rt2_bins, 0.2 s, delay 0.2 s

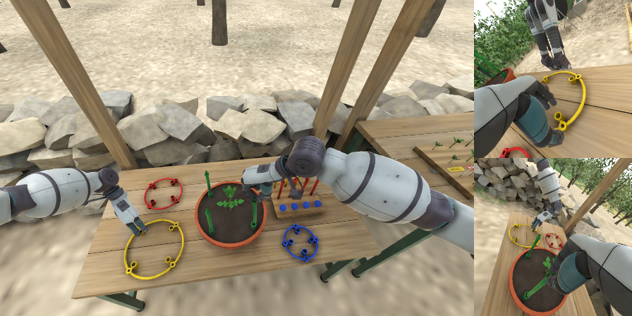R 505 -39 339, -1 0 -100, 33 94 0, 0, tips 21 45 153, 25 69 155, 9 56 79. L 501 484 67, 0 0 -100, 57 82 0, 61, tips 22 -18 153, 34 -98 154, 9 -99 154. Head 3 46. Camera 137 4 908, 70 4 -72, 5 -100 0

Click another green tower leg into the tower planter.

0 129 129 122 128 128 128 254 128 128 128 128 128 128 128 128 128 128 128 128 128 128 128 124 128 128 128 128 128 128 128 128 128 128 128
